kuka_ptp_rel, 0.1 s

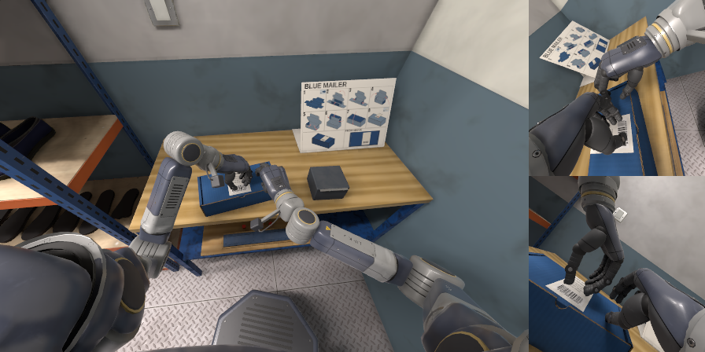R joints 32 41 -98 106 -32 -44 73, 493 90 114, 61 38 -70, 59 37 72, 23, tips 14 21 127, 23 59 125, 6 59 125, -10 40 66, -21 39 59. L joints 43 36 -46 111 49 -98 -18, 453 156 109, 0 0 -100, -70 71 0, 22, tips 15 -28 124, 21 -65 125, 4 -66 127, -13 -66 122, -28 -68 109. Torso joints 532. Base. Camera 110 14 589, 63 11 -77, 17 -99 0

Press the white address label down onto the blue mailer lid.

R: PTP_REL {A1 0.13, A2 -0.01, A3 -0.10, A4 0.08, A5 -0.02, A6 0.01, A7 0.00}
R: GRIP(14.1)
R: SET_thumb({thumb_x 0.5, thumb_y 6.5, thumb_z -0.8})
L: PTP_REL {A1 0.00, A2 0.05, A3 0.04, A4 0.03, A5 0.05, A6 -0.06, A7 0.04}
L: GRIP(21.6)
